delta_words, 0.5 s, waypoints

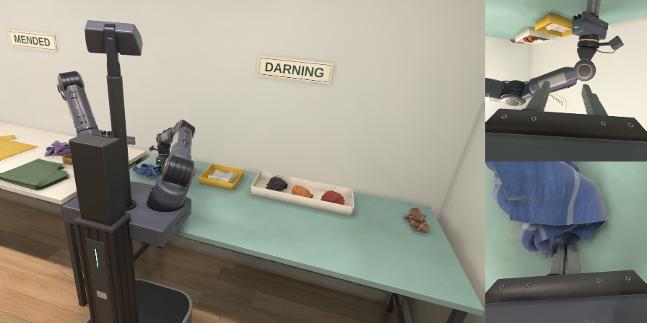R -419 847 1703, -1 100 0, 27 0 96, 3. L -557 604 1586, 93 18 33, -33 0 94, 55. Base. Camera 861, 3 40 92, 100 -8 0

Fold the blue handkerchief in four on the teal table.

R left 1 down 2 near 2 tipaway 0 open 1 L right 0 tipaway 0 B500500500
